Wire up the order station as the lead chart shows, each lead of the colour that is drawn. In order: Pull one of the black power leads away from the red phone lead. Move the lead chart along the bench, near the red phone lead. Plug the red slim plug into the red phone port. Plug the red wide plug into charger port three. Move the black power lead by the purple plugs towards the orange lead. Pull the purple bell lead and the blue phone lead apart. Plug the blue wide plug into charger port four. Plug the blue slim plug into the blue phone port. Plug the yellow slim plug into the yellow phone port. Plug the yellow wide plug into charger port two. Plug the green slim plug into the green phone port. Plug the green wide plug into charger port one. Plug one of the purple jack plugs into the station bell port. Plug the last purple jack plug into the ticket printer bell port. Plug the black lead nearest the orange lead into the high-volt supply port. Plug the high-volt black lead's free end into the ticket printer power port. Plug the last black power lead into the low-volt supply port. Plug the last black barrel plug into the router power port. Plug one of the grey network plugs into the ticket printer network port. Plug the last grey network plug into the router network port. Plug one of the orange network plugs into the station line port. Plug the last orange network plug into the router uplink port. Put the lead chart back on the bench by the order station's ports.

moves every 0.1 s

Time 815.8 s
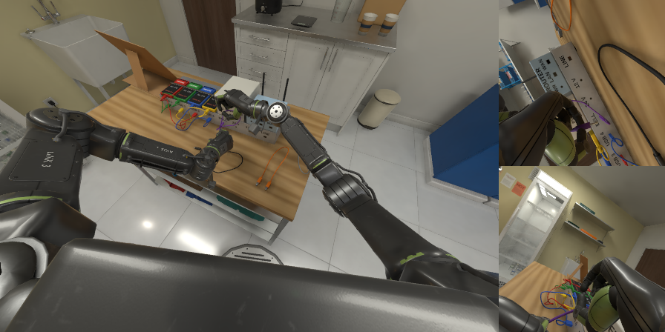C556 R471599375434570527443430542002t517534606i518559607m506544569r490542560l479540554e560597293 L465625368456533583410488457000t516464605i519446607m506455563r490458557l478458551e402561309 E507557

Rt500490502i499511501m500500505
Rt500496499r500500502
Rl500500501
R502498498r500500502l500500501
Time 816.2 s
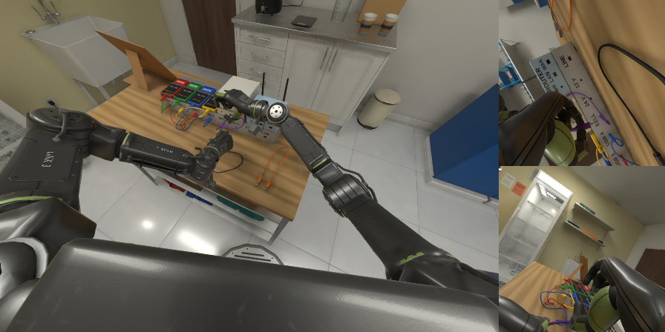C556 R471599375434570527443430542017t517524607i517570608m506544574r490541564l479539559e560597293 L465625368456533583410488457000t516464605i519446608m506455563r490458557l478458551e402561309 E507557

R506494496
R510489494r500499501
R513486494
R514485494r500499501
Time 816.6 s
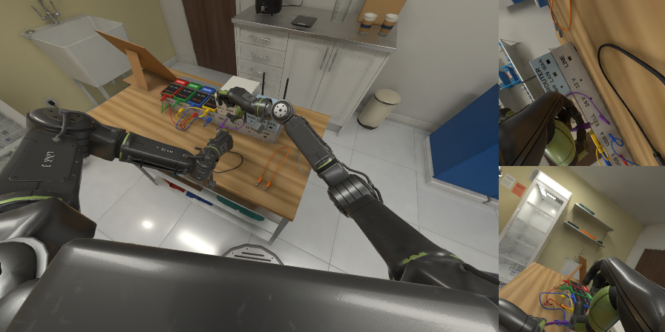C556 R474596374434570527443430542018t517524606i517570608m506544574r490540565l478539560e564597293 L465625368456533583410488457000t516464605i519446608m506455563r490458557l478458551e402561309 E507557

R513486494
R510488494
R506493496
hold
